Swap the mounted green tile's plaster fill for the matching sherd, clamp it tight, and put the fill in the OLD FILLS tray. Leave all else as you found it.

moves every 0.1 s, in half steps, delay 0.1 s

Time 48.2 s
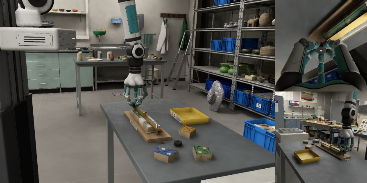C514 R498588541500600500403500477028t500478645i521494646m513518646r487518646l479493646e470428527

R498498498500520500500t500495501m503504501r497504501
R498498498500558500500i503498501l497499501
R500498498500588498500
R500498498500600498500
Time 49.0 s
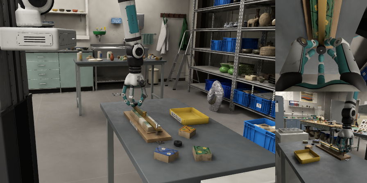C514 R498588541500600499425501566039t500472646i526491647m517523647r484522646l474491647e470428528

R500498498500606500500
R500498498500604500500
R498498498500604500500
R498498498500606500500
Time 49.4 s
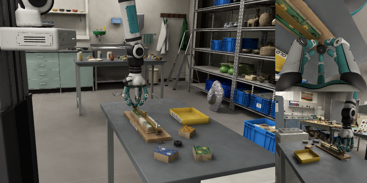C514 R498588541500600499494501600039t500472646i526491647m516522647r484522646l474491647e470428528

R498498498500606500500
R498498498500604500500
R498498498500604498500
R500498498500606498500
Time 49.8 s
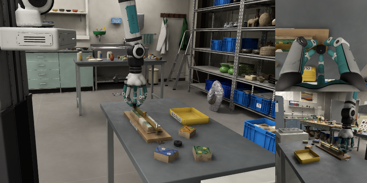C514 R498588541499600499567501574039t500472646i526491647m516522647r484522646l474491647e470428528

R500498498502606500500
R497498496502606500500
R497498496500604500500
R498498498500604500500
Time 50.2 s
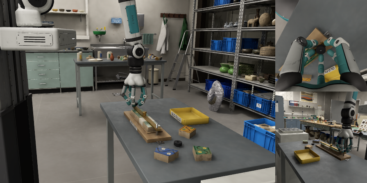C514 R498588541499600500600501504039t500472646i526491647m516522647r484522646l474491647e470428527

R498498498500606500500
R498498498500606500500
R500498498500604500500
R500498498500604500500
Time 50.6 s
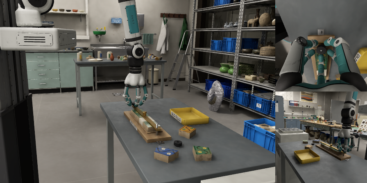C514 R498588541499600500573501431039t500472646i526491647m516522647r484522646l474491647e470428527

R498498498500604500500
R498498498500602498500
R498498498500600498500
R498498498500600500500i499501500m499499500l501500500
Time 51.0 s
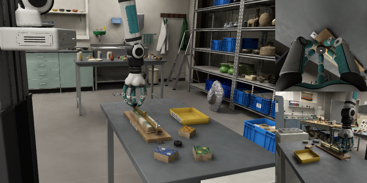C514 R498588541500600500504500400039t500472646i526491647m516522647r484522646l474491647e470428527

R498498498500600500500t500504500i495502500m497496500r502497500l504501500
R500498498500600500500t500507500i494502500m497495500l505502500
R500498498500578500500t500507500i494502500m497495500r503496500l505502500
R498498498500538498500i494502499m497495499r503496500l505502499
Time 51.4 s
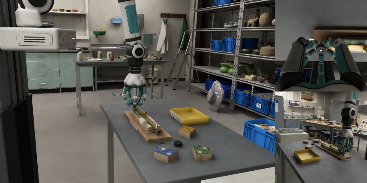C514 R498588541500600500434500425034t500475646i523492647m514520647r485521646l476492647e470428527

R498498498t500504500m497496499r503496500l505502499
Rt500499500i499500500m499499500r503496500l504501500
Rt500504498i493502497m495495497r503495497l506502498
R498498498500476500500t500508496i488504494m493490494r506491494l510503494
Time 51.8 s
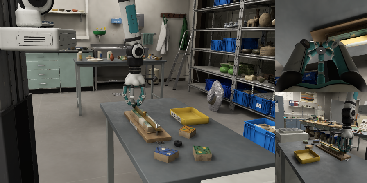C514 R498588541501600500422500437027t500479647i520494647m513517647r487518647l480494647e470428528

R498498498500436500500t500510496i486505493m491489493r507490493l512504493
R498498498502410500500t500509496i487504493m492489493
R498496498502402500500t500509495i486505492m492488492r508489493l513505493
R498496498500400500500t500510495i484505491m491486491r509487492l514505492
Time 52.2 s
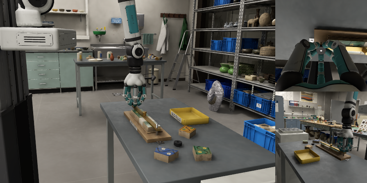C514 R498588541501600500453501411025t500480646i518494647m511516647r487517646l481494646e470428527

R498498498500398500500t500512494i483505490m490484490r511486491l516506491
R498496498500398500500m491485490l516506490
R498496498500398500500t500511494r510486490
R498496498500396500500i483506490
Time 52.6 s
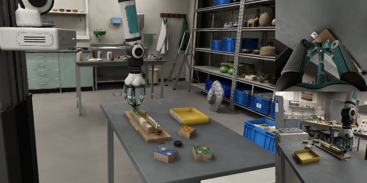C514 R498588541500600501536501407024t500481646i518494646m511516646r488517646l481494646e470428527

R500496498500394500500
R500496498500394500500
R500496498500396500500
R500496498500396500500
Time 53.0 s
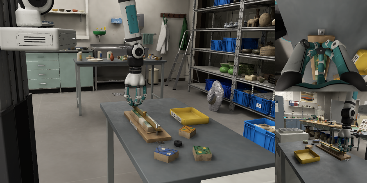C514 R498588541500600500588501452024t500480646i518494646m511516646r488517646l481494646e470428527

R500496498500394500500
R500496498500394500500
R500496498500394500500
R500496498500394500500
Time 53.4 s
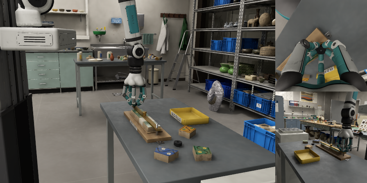C514 R498588541499600500596501528024t500480646i518494646m511516646r488517646l481494646e470428527

R500496498500394500500
R500496498500394498500
R500496498502396498500
R500496498502396500500
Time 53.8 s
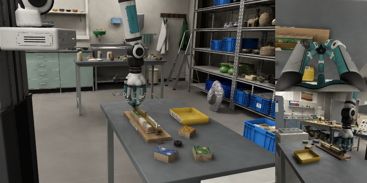C514 R498588541499600499547501588024t500480646i518494646m511516646r488517646l482494646e470428528

R500496498500394500500
R500496500500394500500
R500496500500394500500i483507490m492485491r509486491l516505491
R500496498500394498500
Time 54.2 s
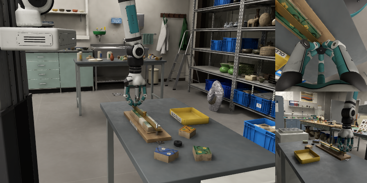C514 R498588541499600499461500592024t500480646i518494646m511516646r488517646l482494646e470428528

R500496500502394498500
R500496500502396500500
R500496498500400500500t500510495i486506492m493487493r507488493l514504493
R498496500500400500500t500504498i494503497m497494497r503495497l506502497
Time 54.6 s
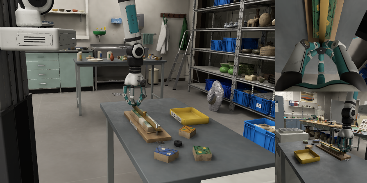C514 R498588541500600500407500538024t500481646i518494646m512516646r488517646l482494646e470428528

R498496500500400500500t500499500i500499500m500499500r501500500l500499500
R498496498502426500500i500499500m500500499r500501500l499500500
R498496498502466500500t500499500i501500500m500500499
Ri500500499m500500499r499500499l499500499
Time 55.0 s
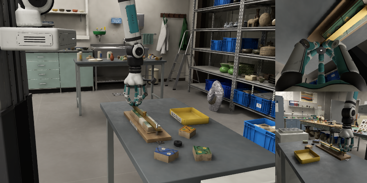C514 R498588541500600500402500481027t500479646i520493647m513517647r487518646l480493646e470428527

Rt500498499i502499499m501501499r499501499l498500499
Rt500494500i506498500m504505500r496505500l495498500
Rt500494500i507498500m505506500l494498501
R498500498500528500500m503504501
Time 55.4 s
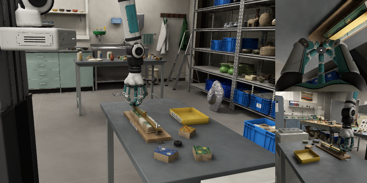C514 R498588541500600500403500477031t500476646i522493646m514519646r486520646l478493646e470428527

R498500498500568500500i502499500r499501501
R498498498500590500500
R498498498500596500500
R498498498500596500500
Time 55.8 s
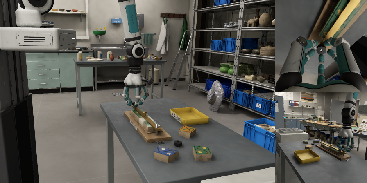C514 R498588541500600500402500519041t500472646i527491647m517523647r483523647l474491646e470428527

R500498498500596500500
R500498498500596500500
R498498498500596500500
R498498498500596500500
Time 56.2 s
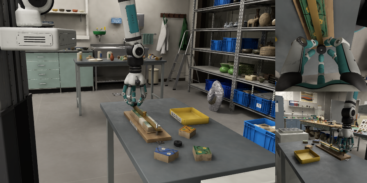C514 R498588541500600500439500579040t500472646i526491647m517523647r483523647l474491646e470428527

R498498498500596500500i500501500m499499500r501499500
R500498498500596500500t500503500i496502500m497496500r503496500l504501500
R499498496500594500500t500507500i495502500m496495500r503495500
R497498496500568500500t500509501r503495500l505502500
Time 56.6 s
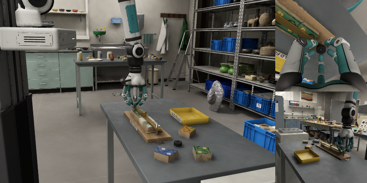C514 R498588541500600499516501599037t500473646i525492647m515521647r485521647l475492647e470428527

R498500498500530500500t500504501i495502500m496495500r503495500l505502500
Rt500504500i495502500r503496500l505502500
Ri498500499m498498499r502498499l501501499
R498498498500498500500t500508496i493502496m495493495r505493495l507502496
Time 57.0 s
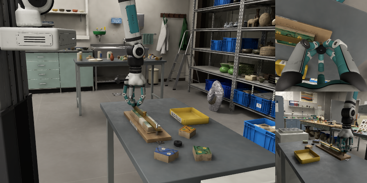C514 R498588541500600499537501593027t500479647i521494647m513518648r488517647l480493647e470428527

R498498498500470500500t500513493i487504492m491487491r509488491l513504492
R498498498500434500500t500515492i484505490m489484489r511485489l516505490
R498496498500412500500r510487491
R498496498502406500500i485504492l514506492
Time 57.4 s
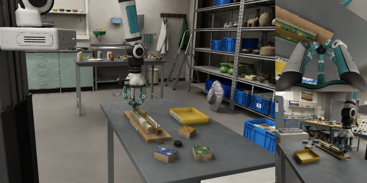C514 R498588541500600499505501600023t500480647i519495645m511517646r488515646l482493645e470428528

R498496498502406500500m491484490r510487491
R498496498500406500500i485503492
R498496498500406500500
R498496498500406500500
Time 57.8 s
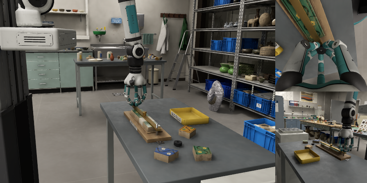C514 R498588541500600499446500584023t500481647i519495645m511517646r488515646l482493645e470428528

R498496498500406500500
R498496498500406500500
R500496498502406500500
R500496498502406500500
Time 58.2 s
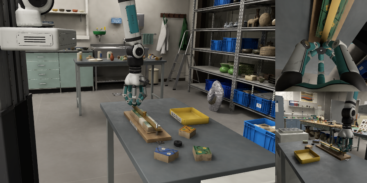C514 R498588541500600499404500529023t500481647i519494645m511517646r489515646l482494645e470428528

R498494498500434500500
R498492498500472500500
R498492498
hold
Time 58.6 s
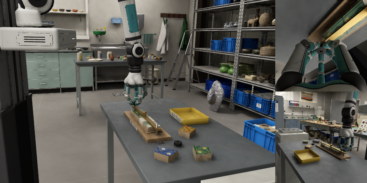C514 R498587541500600500402500481023t500481647i519494645m512517646r489515646l482494645e470427527

Rm491483490l513506493
hold
hold
R497486496
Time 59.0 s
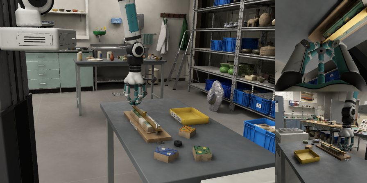C514 R498587541500600500402500482023t500481647i519494645m512517646r489516646l482494645e470427527

R498470498500502500500
R483460511500522500500
R463462526500548500500
R449476538500566498500
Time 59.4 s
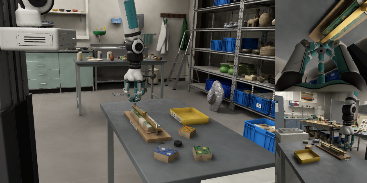C514 R496581543500600500400500493023t500480647i519494645m512516646r489516646l482494645e464421528

R444496543500576500500
R444514543500582500500
R454538533500586500500t500514492r508486491l513505493
R465560524502588500500
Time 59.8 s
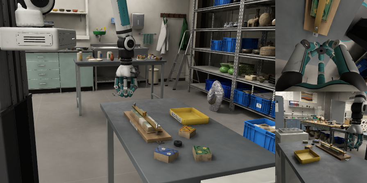C514 R485580552501600499409501542023t500481647i519494645m512516646r489516646l482494645e460420534

R478570515502584500500
R487572508500572500500
R492558501500550500500
R496540499502526500500
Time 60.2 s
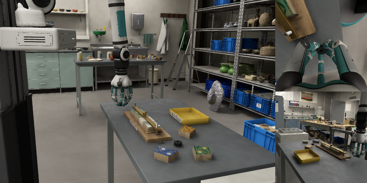C514 R480597556500600499453501588023t500481646i519494645m512516646r489515646l482494645e465435544

R500520498502510500500
Rt500513493i487503493m492484490r508488492l511505494
Rt500506497i494501497m496493496r503494497l505502497
Rt500499500i500500501m500500501r500500501l500500501
